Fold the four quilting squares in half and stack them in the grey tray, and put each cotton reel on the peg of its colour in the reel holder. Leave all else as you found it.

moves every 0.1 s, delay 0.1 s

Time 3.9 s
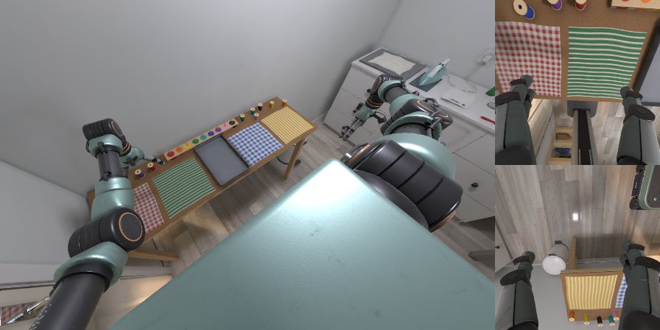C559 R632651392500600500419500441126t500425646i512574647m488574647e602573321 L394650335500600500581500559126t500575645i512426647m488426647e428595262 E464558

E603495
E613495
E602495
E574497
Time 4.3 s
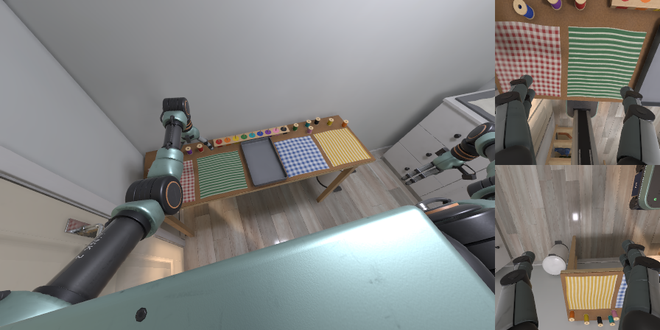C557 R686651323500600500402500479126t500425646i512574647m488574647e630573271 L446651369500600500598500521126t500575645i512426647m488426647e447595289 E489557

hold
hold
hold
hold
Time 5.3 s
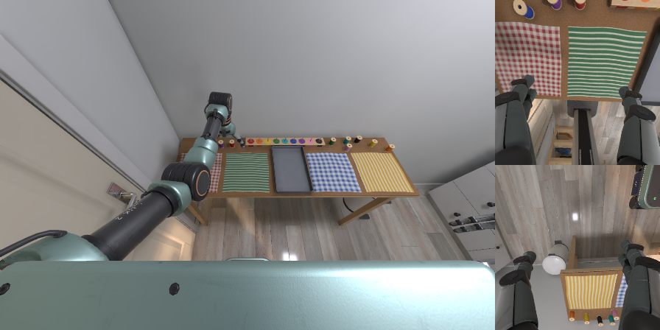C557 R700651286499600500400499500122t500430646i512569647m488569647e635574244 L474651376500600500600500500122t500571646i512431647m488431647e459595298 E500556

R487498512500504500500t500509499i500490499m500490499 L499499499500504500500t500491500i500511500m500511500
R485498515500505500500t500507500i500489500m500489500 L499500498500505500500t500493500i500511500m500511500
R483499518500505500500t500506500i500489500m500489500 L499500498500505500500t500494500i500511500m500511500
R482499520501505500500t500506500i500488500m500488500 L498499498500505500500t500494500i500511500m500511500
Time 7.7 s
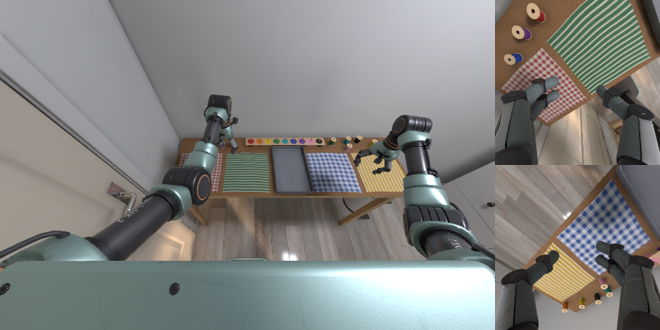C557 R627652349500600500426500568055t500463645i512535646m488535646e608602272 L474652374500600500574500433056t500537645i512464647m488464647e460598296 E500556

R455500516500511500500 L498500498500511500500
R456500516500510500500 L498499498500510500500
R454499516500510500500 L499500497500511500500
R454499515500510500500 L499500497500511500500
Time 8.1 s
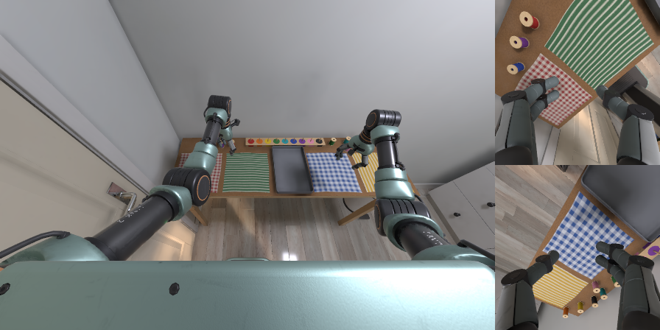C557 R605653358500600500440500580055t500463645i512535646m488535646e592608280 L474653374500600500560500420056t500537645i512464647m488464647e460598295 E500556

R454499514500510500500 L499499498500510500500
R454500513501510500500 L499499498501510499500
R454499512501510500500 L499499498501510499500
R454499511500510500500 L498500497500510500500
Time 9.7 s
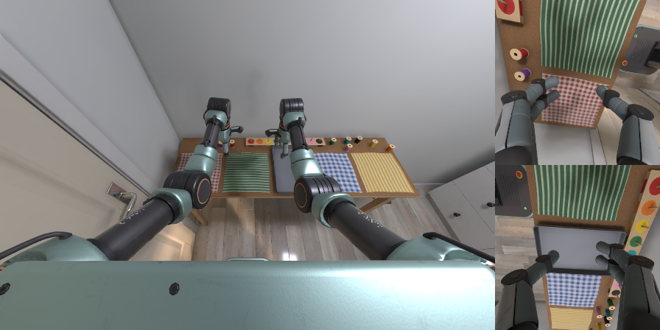C557 R536654372501600500488500599055t500463645i512535646m488535646e545604293 L473654373500600500512500401056t500537645i512464647m488464647e460600294 E500556

R475499500500505501500 L499499498501505500500
R477499500500505500500 L500499498501505500500
R479499499500504500500 L500499498500504500500
R484499498501503500500 L500499499500503500500
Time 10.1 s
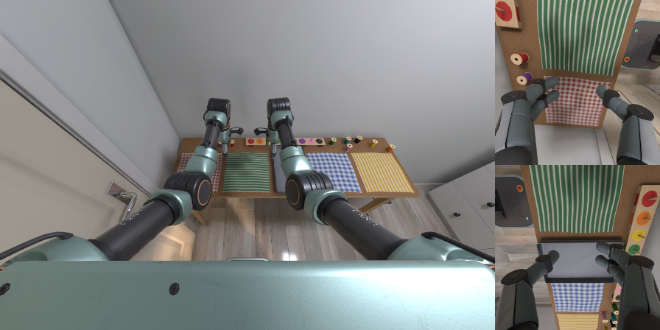C557 R525654373500600499495501600055t500463645i512535646m488535646e539601294 L473654372500600500504500400056t500537645i512464647m488464647e460601293 E500556

R486499498501502500500 L499499499500503500500
R492499498500501500500
hold
hold
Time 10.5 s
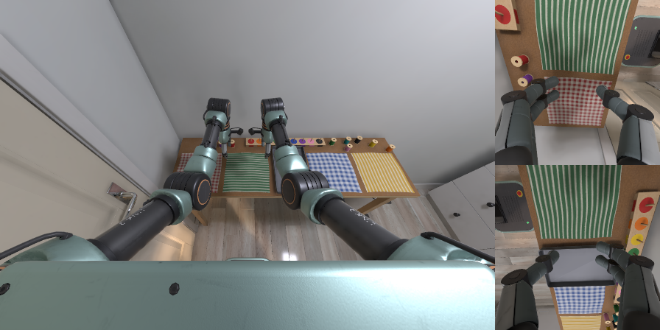C557 R520654373500600500498500600055t500463645i512535646m488535646e536600294 L473654373500600500501500400056t500537645i512464647m488464647e460600293 E500556

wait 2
L500498498
R501498497 L500498497
L500498497
hold
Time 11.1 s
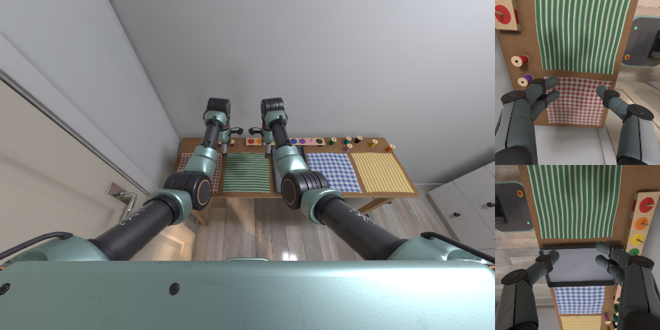C557 R520654373500600500498500600055t500463645i512535646m488535646e536600294 L473654372500600500501500400056t500537645i512464647m488464647e460601293 E500556

hold
hold
R500500499 L500500499
R500505499e501504502 L500505498e499504502
R500511498e501511502 L500511498e499511502
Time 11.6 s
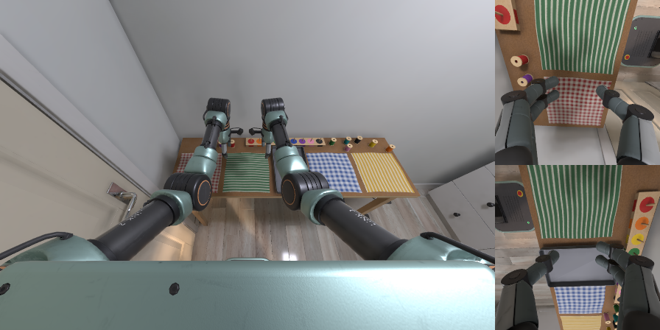C557 R520654373500600500498500600055t500463645i512535646m488535646e536600294 L473654372500600500501500400056t500537645i512464647m488464647e460601293 E500556

R500518498e501516502 L500518498e499516502
R500523499e501518502 L500522499e499517503
R500524499e502519502 L500524499e498519502
R500521499e501519502 L500521499e499519502
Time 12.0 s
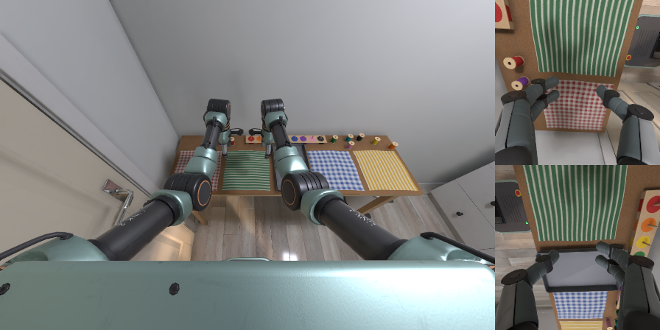C557 R520655373500600500498500600055t500463645i512535646m488535646e536600294 L473655372500600500501500400056t500537645i512464647m488464647e460601293 E500556

R500519499e501518502 L500520498e499518502
R500518498e501518502 L500518498e499517502
R500518498e501518502 L500519498e499517502
R500519499e501518502 L500519499e499518503
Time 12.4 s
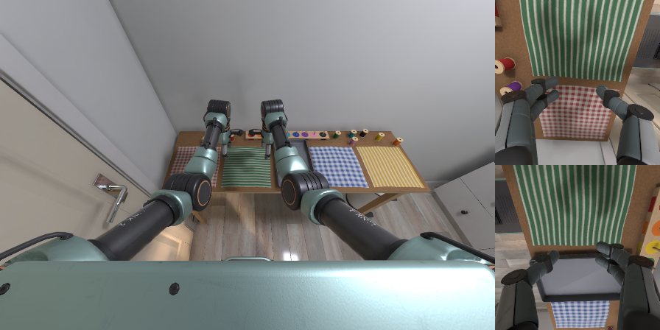C557 R520656373500600500498500600055t500463645i512535646m488535646e536600294 L473656372500600500501500400056t500537645i512464647m488464647e460601293 E500556

R500519499e501518503 L500519499e499518503
R500520499e501519502 L500519499e499519502
R500519499e501519502 L500519499e499519502
R500520498e501520502 L500520498e499519502
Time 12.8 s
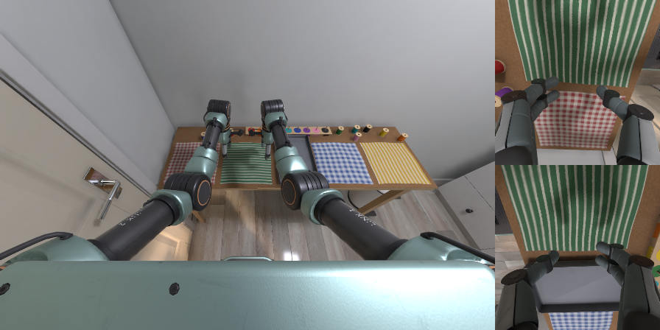C557 R520656373500600500498500600055t500463645i512535646m488535646e536600294 L473656372500600500501500400056t500537645i512464647m488464647e460601293 E500556

R500518498e501518502 L500519498e499518502
R500518498e501518502 L500518498e499518502
R500513499e501517502 L500513499e499517503
R500507499e501511502 L500506499e499511503
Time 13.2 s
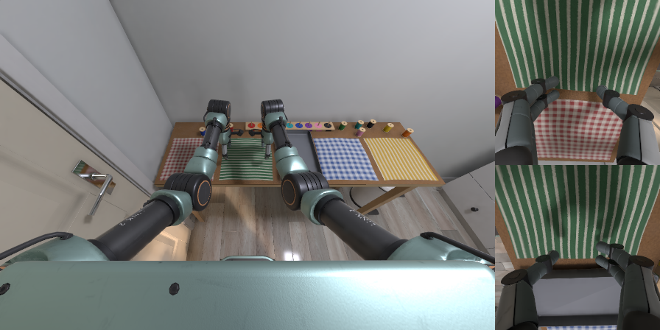C557 R520655373500600500498500600055t500463645i512535646m488535646e536600294 L473656372500600500501500400056t500537645i512464647m488464647e460601293 E500556

hold
hold
hold
hold
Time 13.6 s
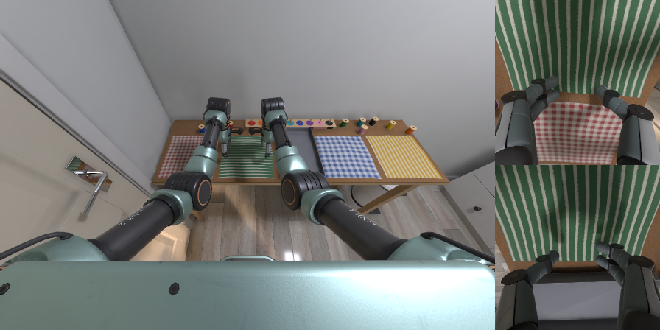C557 R520654373500600500498500600055t500463645i512535646m488535646e536600294 L473654372500600500501500400056t500537645i512464647m488464647e460601293 E500556

hold
R501500499 L500501499
R501502498 L500503499
R501505497 L500505498
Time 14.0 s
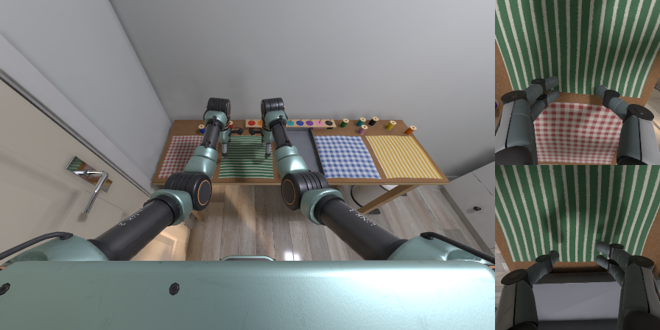C557 R520654373500600500498500600055t500463645i512535646m488535646e536600294 L473654372500600500501500400056t500537645i512464647m488464647e460601293 E500556

R501506497501501500500 L499506498501500500500
R501506498 L499507498
R500505498 L500506498
R500505498 L500505498
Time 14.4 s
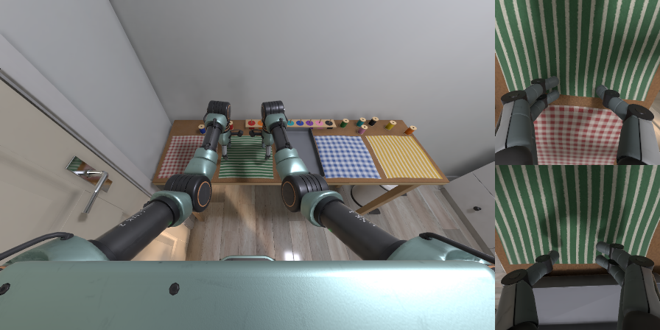C557 R521657372500600501499499600055t500463645i512535646m488535646e536601293 L473657372500600501501501400056t500537645i512464647m488464647e460602293 E500556

R500504498 L500503498
R501503498 L500503498
R501502499 L500502499
R500502499 L500502499
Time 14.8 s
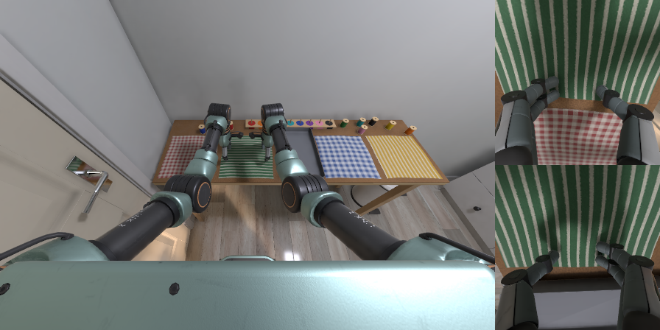C557 R521659372500600501499499600055t500463645i512535646m488535646e536602293 L473659372500600501501501400056t500537645i512464647m488464647e460602292 E500556

R500502499 L500502499
R500502499 L500503499
R500502498 L500503499
R500503498
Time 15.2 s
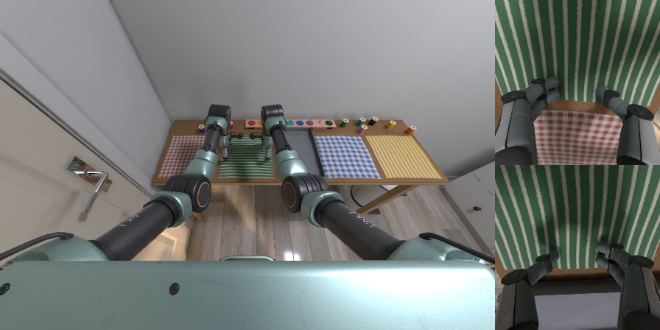C557 R521660372500600501499499600055t500463645i512535646m488535646e537601293 L473660372500600501501501400055t500537645i512465646m488465646e460602293 E500556

R500503499 L500503498
hold
Rt500499501
Rt500499501 Lm500499500
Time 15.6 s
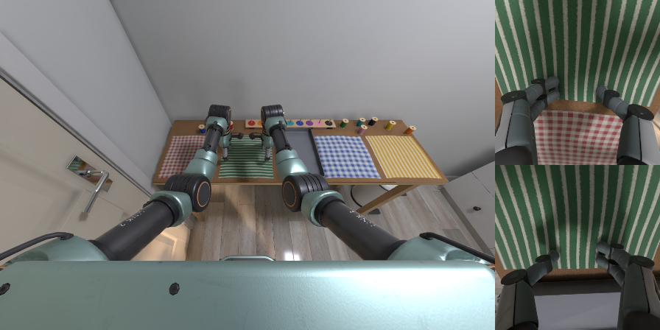C557 R521660373500600501499499600055t500463645i512536646m488536646e537601294 L473660373500600501501501400055t500537645i512465646m488465646e460602293 E500556

Ri500501501m500501501 Li500499500
Li500499501
Lm500499501
Li500499501
Rt500498500
Li500498500m500498500
Rt500505500i500495500m500495500 Lt500495500i500505500m500505500
Rt500505500
Ri500495500m500495500
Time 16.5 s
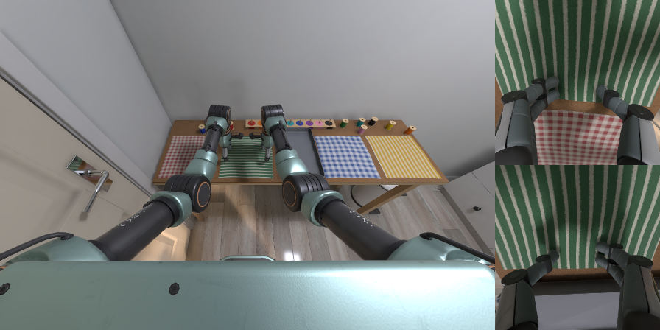C557 R521660373500600501499499600055t500463645i512535647m488535647e537601294 L473660373500600502501502400055t500537645i512465647m488465647e460602293 E500556

Rt500505500i500495500m500495500 Lt500495500i500505500m500505500
Rt500505500i500495500m500495500 Lt500495500i500505500m500505500
Rt500505500i500494500m500494500 Lt500495500i500505500m500505500
Rt500506500 Lt500495500i500505500m500506500
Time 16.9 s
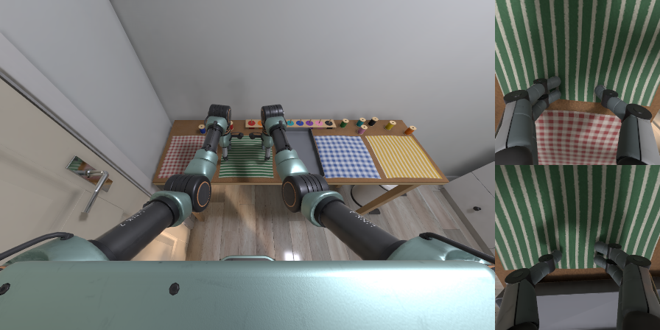C557 R521660373500600502499498600047t500468646i512533647m488532647e537601294 L473660373500600502501502400050t500535646i512468647m488467647e460602293 E500556

Ri500494500m500494500 Lt500495500i500505500
Rt500506500m500494500 Lt500494500i500506500
Rt500506499i500494499m500494499 L500503498i500506500m500501500
R500503498t500507499i500498499m500494499 Li500506500
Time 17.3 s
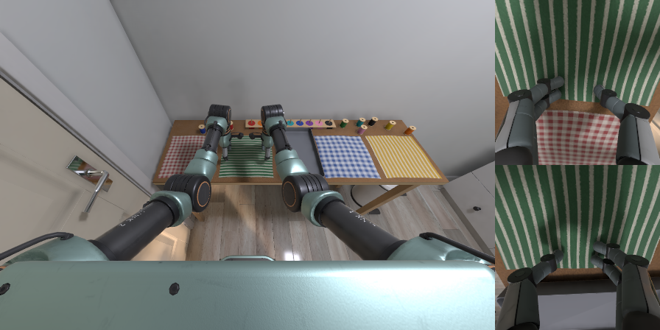C557 R521660373500600501499499600042t500470646i512531647m488527647e537601294 L473660373500600502501502400046t500533646i512472647m488467647e460602293 E500556

Rm500494499 Lt500493499i500506499m500501499
Rm500495500 Li500506499
Rt500506500i500499500m500496500 Lt500494499
Rm500496500 Lt500494500i500501500
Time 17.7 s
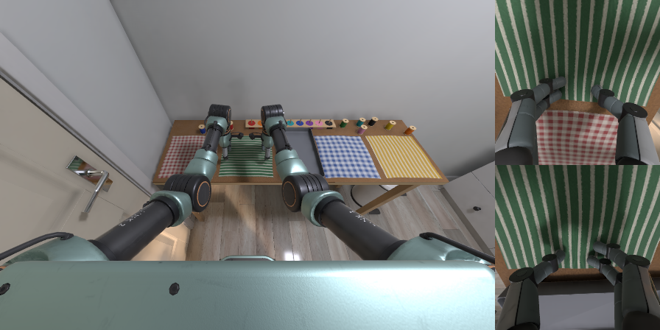C557 R521660373500600501499499600036t500473646i512531647m488521646e537601294 L473660373500600501501501400040t500529646i512475647m488468647e460602293 E500556

Ri500499500m500495500 Lt500495500
Rt500507499 Lt500495500
R500502500t500507499m500496500 L500504498t500494500
Rt500507499i500499500m500495500
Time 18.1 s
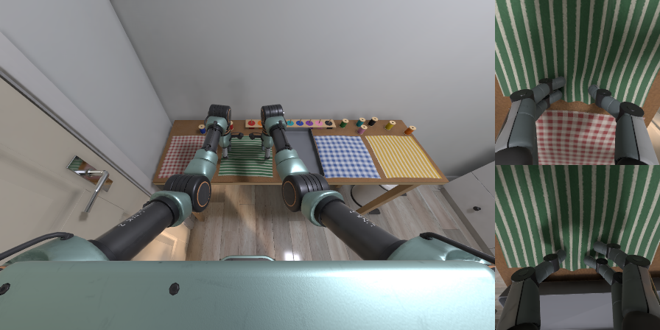C557 R521660372500600500499500600033t500474646i512532647m488516646e537601294 L473660373500600501501501400036t500525646i512474647m488469646e460602294 E500556

Rt500507499 Lt500494499
Rm500495500 Lt500493499
R500503500t500506500m500495500 L499503500i500502499
Rt500505500m500495500 Lt500493499
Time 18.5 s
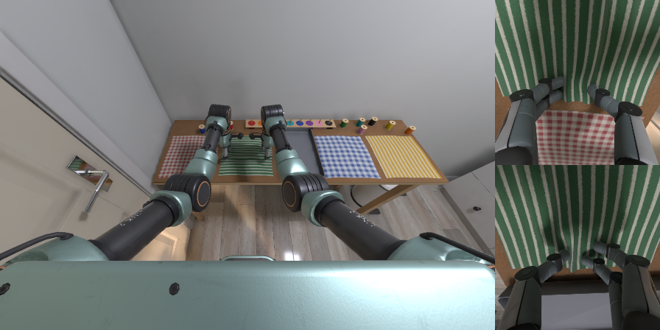C557 R521660373500600501499499600024t500480646i512531647m488513647e537601294 L473660373500600501501501400035t500523646i512474647m488469646e460602294 E500556

Rt500505500i500501500m500495500 Lt500494499
Rt500507499m500499499 Lt500494499
Rt500506499 Lt500494499i500500501
Rt500505500
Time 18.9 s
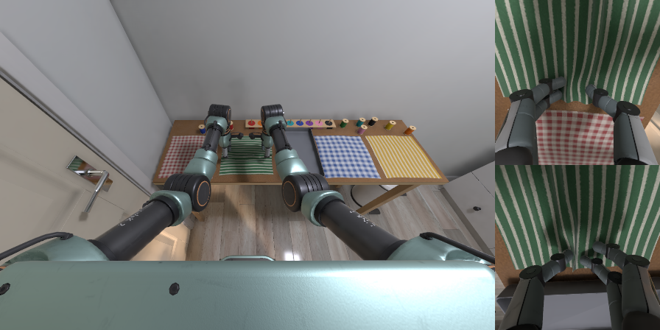C557 R521660373500600501499499600018t500486646i512531647m488510647e536601294 L473660372500600500501500400032t500521646i512475646m488469646e460601294 E500556

Rt500505500 L500502500t500493499
Rt500505500m500500501
Rt500506500 L500503499t500494500
hold
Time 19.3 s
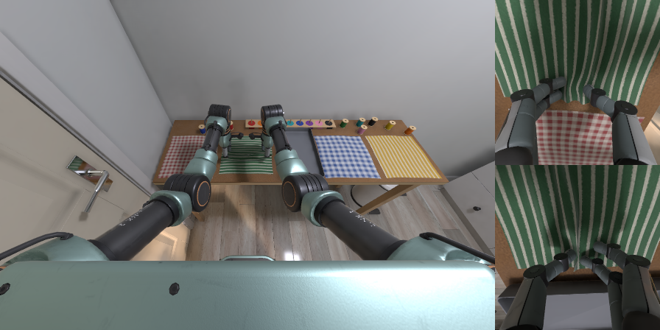C557 R521660373500600501499499600015t500490646i512531647m488511647e536601294 L473660373500600501501501400028t500517646i512475647m488469646e460602294 E500556

Rt500507499 Lt500494498i500505499m500504500
Rt500508499m500500499 Lt500485493i500514496m500512498
R501503501t500508497i500496500m500494498 Lt500477488i500521493m500519495
Rt500517492i500488498m500487495 Lt500478488i500520493m500518495
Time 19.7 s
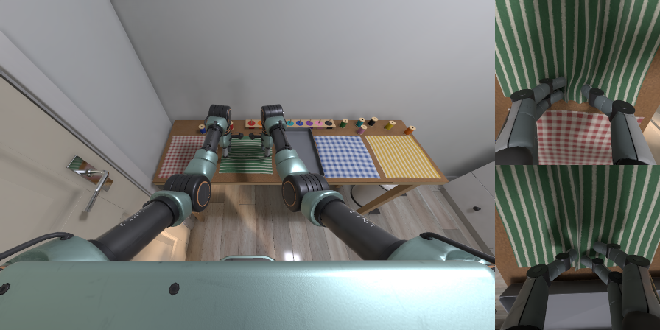C557 R521660373500600500499500600013t500491647i512531647m488512647e537601295 L473660373500600501501501400020t500512645i512477646m488472646e460602294 E500556

R501502501t500525485i500481495m500481492 Lt500487493i500514495m500513496
Rt500524485i500482495m500481491 L500501499m500508498
Rm500480491 Lt500490495i500512496
R501501499 L499502499t500489495m500507498
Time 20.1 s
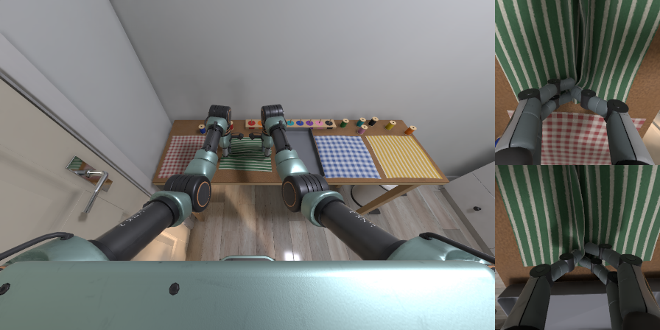C557 R521660372500600501499499600000t500498644i512516643m488509646e537601293 L473661372500600501501501400000t500499639i512488643m488486643e460602293 E500556

R500502499t500522487 Li500513496
Lm500508498
R501503499i500493498 Lt500488493i500514495
Rm500479491 Lt500487493m500509497
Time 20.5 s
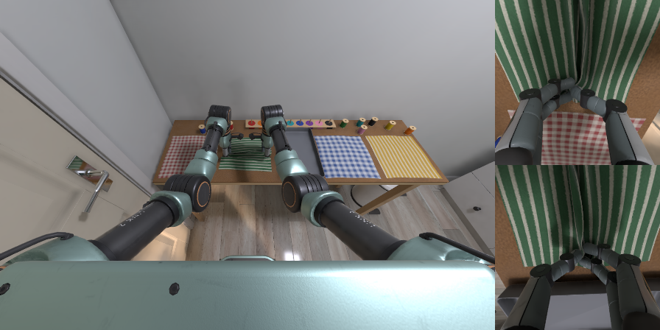C557 R521660373500600501499499600000t500499644i512516644m488509646e536601294 L473661373500600501501501400000t500499640i512489644m488486644e460602293 E500556

hold
hold
Rt500522486 Li500515494
hold
L499503499t500487492m500509496
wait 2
R501502499
L499502499
R501503500
L499503499m500509497
hold
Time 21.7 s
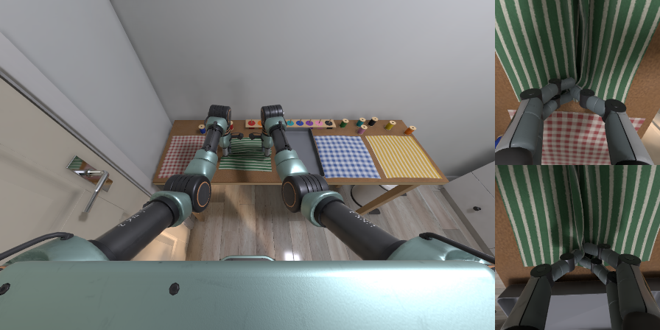C557 R521660373500600501499499600000t500499644i512516644m488509646e536601294 L473661372500600501501501400000t500498640i512488645m488487644e460602293 E500556

R501502499
Lt500486492
hold
R501503499
Li500516494m500510496
hold
hold
hold
L499503499t500485491m500510496
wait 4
R501500500 L499500499
R501497500 L499497499i500517493
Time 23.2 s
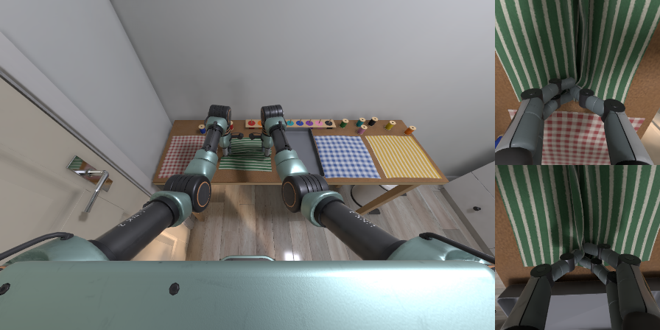C557 R521660373500600501499499600000t500499644i512516644m488509646e536601294 L473660373500600501501501400000t500498641i512488645m488487644e460602293 E500556

R501492499 L499492500m500511496
R501488499500500501500m500478490 L499488499
R500486498 L500485498t500485491
R500485498499500500500i500492498 L500485498499500500500
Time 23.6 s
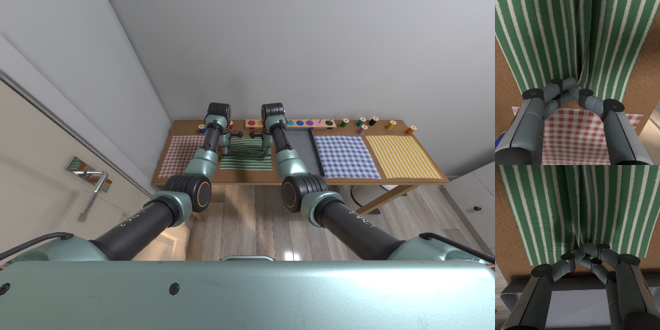C557 R521658372500600501499499600000t500500644i512516644m488509647e536601293 L473658372500600501501501400000t500497641i512490645m488487644e460602292 E500556

R500486499 L500486499i500516493
R500487500 L500488499
R500489499 L500490499m500512495
R500492499t500521487 L500491499t500485490
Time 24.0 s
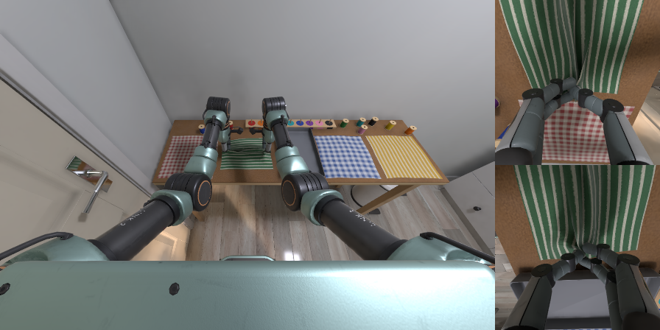C557 R521652372500600500499500600000t500500644i512515644m488509647e536600294 L473652372500600500501500400000t500497642i512490645m488487644e461601293 E500556

R500495499
Ri500492497
Rm500477489
hold
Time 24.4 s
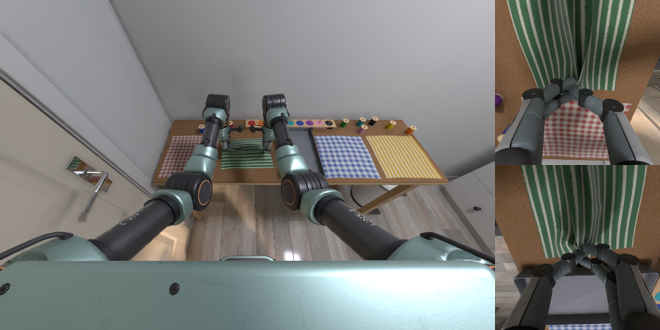C557 R521650372500600500499500600000t500501644i512515644m488509647e536600294 L473650372500600500501500400000t500497642i512490645m488487644e461600293 E500556

hold
L500498499
R500495499e501494502 L500494499e499493502
R500488499e501487502 L500488498e499487502
R500480498e501480502 L500481498e499480502
R500475498e501476502 L500476498e499476502
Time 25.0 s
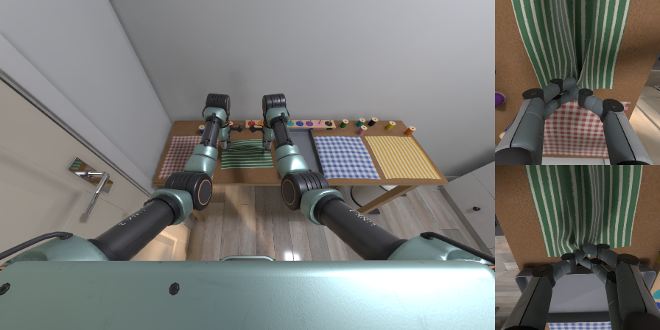C557 R521650372500600500499500600000t500501644i512515644m488509647e536600294 L473650372500600500501500400000t500497642i512490645m488487644e461600293 E500556

R500471498e501475503 L500471499e499475503
R500475499e501477503 L500474499e499477503
R500479499e501478503 L500478499e499478502
R501480499e502478502 L499480499e499478502
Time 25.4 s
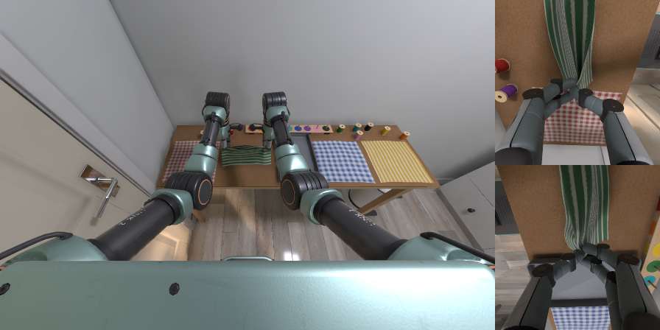C557 R521648372500600500499500600000t500501644i512515644m488509647e536600294 L473648372500600500501500400000t500497642i512490645m488487644e461600294 E500556

R501480499e502478502 L500480499e499477502
R500479498e501478502 L500479498e499478502
R500479498e501478502 L500479498e499478502
R500479498e501478502 L500480498e499478502
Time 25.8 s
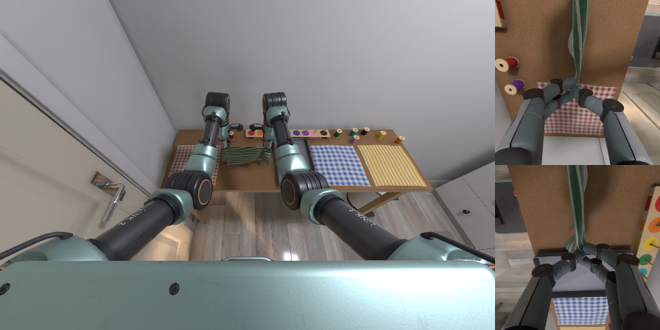C557 R521648372500600500499500600000t500501644i512515644m488509647e536600294 L473648372500600500501500400000t500497642i512490645m488487644e461600293 E500556

R500480499e502477502 L500479499e499477502
R500482499e502477502 L500482499e499477502
R500489499e502482502 L500489499e498482502
hold
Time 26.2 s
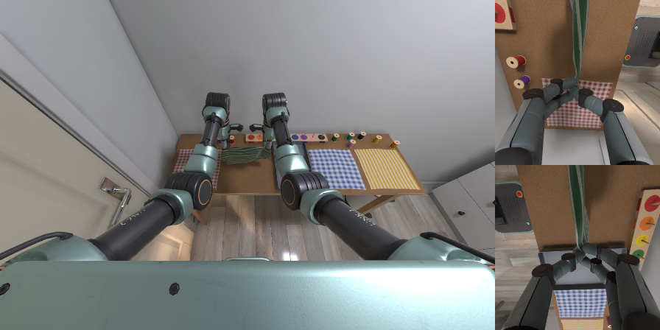C557 R521649372500600500499500600000t500501644i512515644m488509647e536600294 L473649372500600500501500400000t500497642i512490645m488487644e461600293 E500556

hold
hold
hold
hold
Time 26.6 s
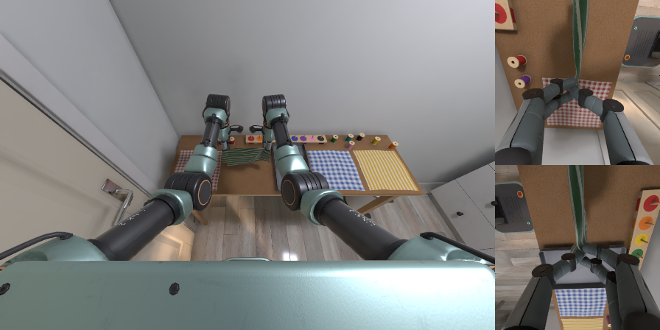C557 R521651372500600500499500600000t500501644i512515644m488509647e536600294 L473650372500600500501500400000t500497642i512490645m488487644e461600293 E500556

hold
R500498498
L500499498
hold
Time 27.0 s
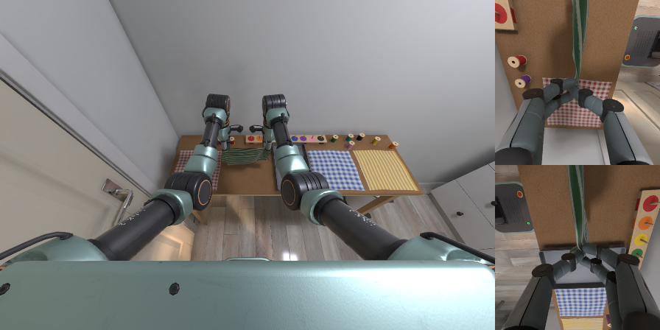C557 R521650372500600500499500600000t500501644i512515644m488509647e536600294 L473650372500600500501500400000t500497642i512490645m488487644e461600293 E500556

hold
hold
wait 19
R499497501501499500500 L498497499500499500500
R498496504502497501500 L497496499501498500500
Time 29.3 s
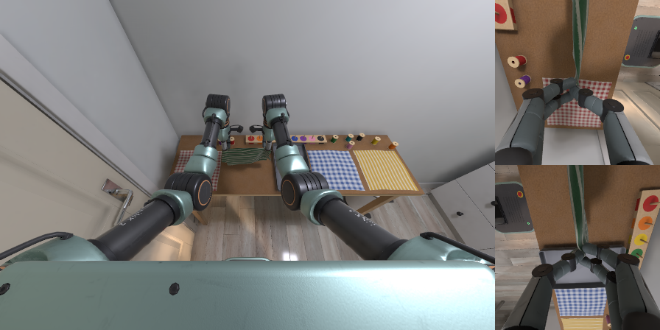C557 R521650372500600500499500600000t500501644i512515644m488509647e536600294 L473650372500600500501500400000t500497642i512490645m488487644e461601293 E500556

R496494507503496501500 L496495500502496500500
R495494508505495501500 L495494500502495500500
R494493510506494501500 L494492500502494500500
R493492511506493501500 L494492499502492500500
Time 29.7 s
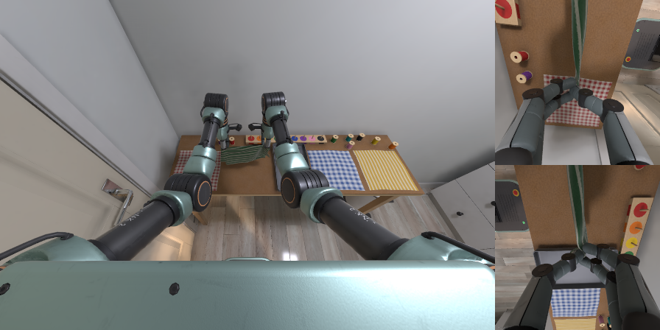C557 R519648375498600504493496600000t500501644i512515644m488509647e535599295 L472648372500600502507502400000t500497642i512490645m488487644e460601293 E500556

R492490512506492501500 L493491499502491500500
R491489514507491501500 L492490500503491500500
R490489515508490502500 L492489500503491500500
R489489515509490502500 L492489499503490500500
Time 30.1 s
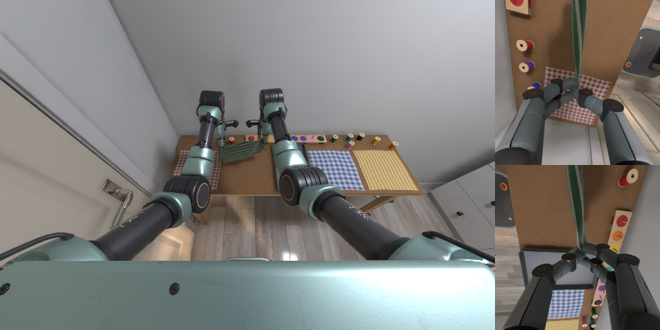C557 R516645381496599513482487597000t500501644i512515644m488509647e534597296 L469645373500600505519505402000t500497642i512490645m488488644e459603292 E500556

R488488515509490502500 L492488499503490500500
R486488515509489503500 L492488499504490501500
R485488514510489504500 L491488499504489501500
R485487514510489504500 L491487498503489501500
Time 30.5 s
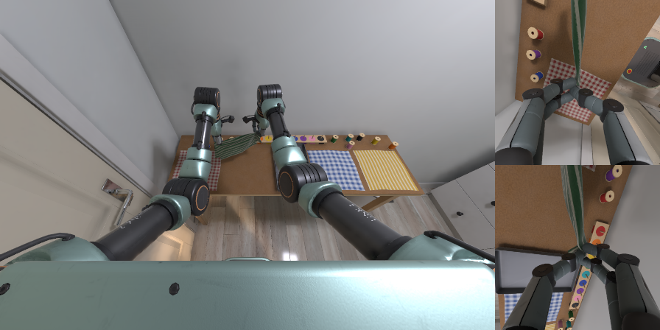C557 R510640389489596524467474591000t500501644i512515644m488509647e534594297 L465640373498599510534510406000t500497642i512490645m488488644e459604290 E500556

R485487514510489504500 L491487498503489501500
R484486514510489505500 L491487498504489501500
R483487512510490505500 L491488497504490501500
R483487512510490505500 L491487497503490502500
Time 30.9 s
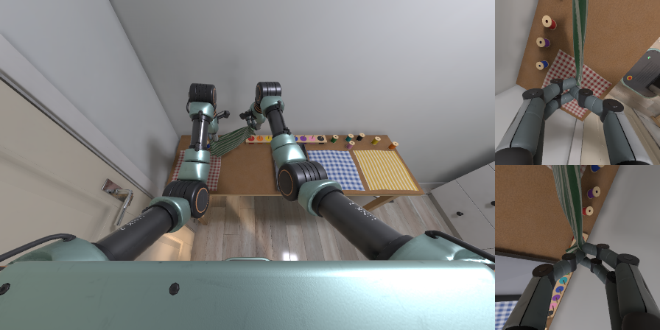C557 R503635396478591535455459579000t500502644i512515644m488509647e533593298 L461635373495599515548515414000t500497642i512490645m488488644e459605289 E500556

R483488510509491505500 L492487497503490502500
R484488510509491505500 L493487498503490502500
R484489508508491505500 L493489497503491501500
R485489507508492505500 L493489497503492501500
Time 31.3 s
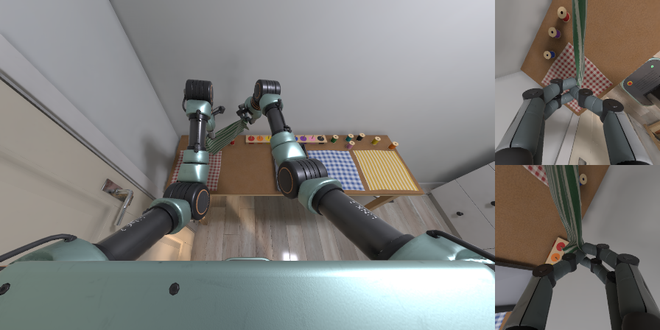C557 R495630401466584543449445566000t500502644i512515644m488509647e533592299 L457630372490598519560521423000t500497641i512490645m488488644e459606289 E500556

R486490506507493505500 L493490497502493502500
R487491505506494505500 L494490497502493502500
R489492504506495504500 L495491497502494501500
R490493503505496504500 L496493497501495501500
